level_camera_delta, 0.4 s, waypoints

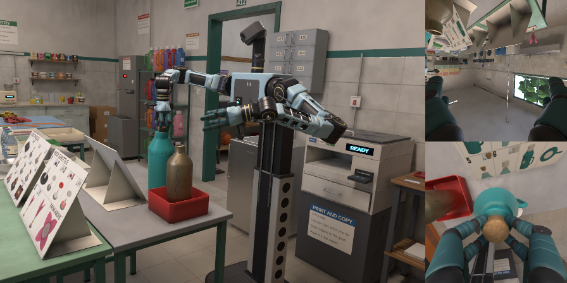R -234 254 1606, 0 100 0, -45 0 89, 26, tips 19 -21 130, 19 21 130, -19 20 130, -19 -21 131. L -20 153 1169, -96 24 11, -11 1 -99, 112, tips 18 86 119, 19 -87 118, -19 -87 119, -19 87 119. Base. Camera 590, 1 19 98, 100 -5 0

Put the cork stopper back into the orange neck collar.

R501480501500501500561t499470500i500530500m500531500r500469500 L499500501500501500500t500500500m500500500r500500500 B500499500
